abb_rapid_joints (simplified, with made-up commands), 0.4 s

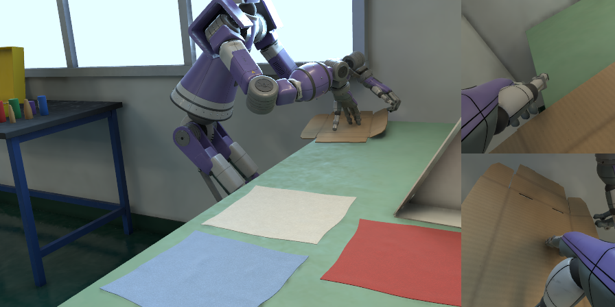R joints 67 36 -52 107 62 -78 -20, 449 -76 813, -5 -18 -98, 30 94 -19, 96, tips 15 -6 124, 24 133 108, 4 151 105, -10 131 109. L joints 52 13 -22 102 13 -83 26, 563 103 828, 0 -11 -99, -100 3 0, 0, tips 65 -96 80, 23 -78 104, 5 -84 111, -14 -79 106. Torso joints 410. Base. Camera 755 -1840 1228, -37 89 -27, 93 37 -8
T_ROB_R: MoveAbsJ [67.5,36.0,-51.9,106.9,61.6,-77.6,-19.5], v10, fine, tool0;
T_ROB_R: g_MoveTo 96.0;
T_ROB_R: Set_thumb [15.2,-6.3,124.5];
T_ROB_R: Set_index [24.4,132.8,108.4];
T_ROB_R: Set_middle [3.6,150.7,105.1];
T_ROB_R: Set_ring [-10.2,131.0,108.6];
T_ROB_L: MoveAbsJ [51.9,13.4,-21.9,102.2,12.7,-82.5,25.6], v10, fine, tool0;
T_ROB_L: g_MoveTo 0.0;
T_ROB_L: Set_thumb [64.5,-95.6,79.7];
T_ROB_L: Set_index [23.5,-77.6,104.5];
T_ROB_L: Set_middle [4.8,-83.9,110.9];
T_ROB_L: Set_ring [-13.6,-78.6,106.1];
Set_torso [410.0];
Set_base [0.0,0.0,0.0];

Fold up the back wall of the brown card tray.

T_ROB_R: MoveAbsJ [68.1,34.9,-53.3,105.2,60.3,-79.5,-18.5], v20, fine, tool0;
T_ROB_R: Set_thumb [15.2,-6.5,124.4];
T_ROB_R: Set_index [26.4,138.3,103.5];
T_ROB_R: Set_middle [3.2,151.0,103.6];
T_ROB_R: Set_ring [-11.8,128.6,110.1];
T_ROB_L: MoveAbsJ [55.2,12.0,-28.7,98.3,8.1,-82.4,32.4], v80, fine, tool0;
T_ROB_L: Set_index [23.5,-79.7,104.5];
T_ROB_L: Set_middle [4.8,-84.4,111.5];
T_ROB_L: Set_ring [-13.6,-78.8,106.4];
Set_base [0.1,0.0,0.0];
